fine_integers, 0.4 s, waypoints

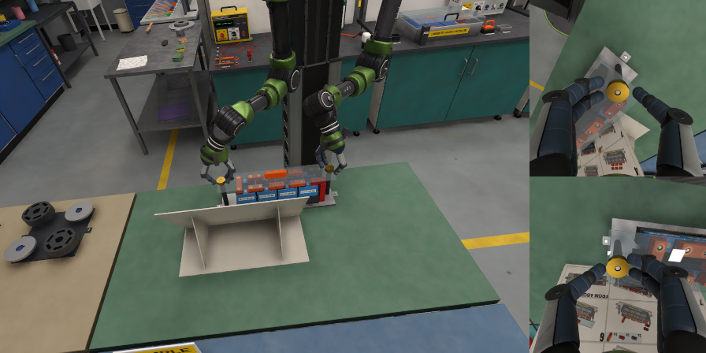R 275 -515 148, 0 0 -100, 2 100 0, 30, tips 0 -25 144, 12 21 146, -12 23 146. L 360 -134 148, -1 0 -100, 93 36 -1, 40, tips 0 30 145, 12 -27 146, -12 -27 146. Base. Camera 1054 -543 859, -71 17 -69, 30 95 -7
27526,-51469,14785,322,31376,57,2995,0,-2522,14427,1151,2112,14591,-1151,2254,14639,35969,-13365,14766,-17737,-25852,71,3966,0,2973,14506,1152,-2705,14630,-1152,-2701,14621,0,0,0

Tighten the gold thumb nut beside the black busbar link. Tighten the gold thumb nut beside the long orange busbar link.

27502,-51495,14906,-7072,30591,-36,3467,0,-2649,14453,1151,2512,14591,-1152,2554,14639,35892,-13329,14750,-17736,-25852,71,4187,0,3012,14533,1151,-2872,14627,-1151,-2937,14616,-7,1,-2
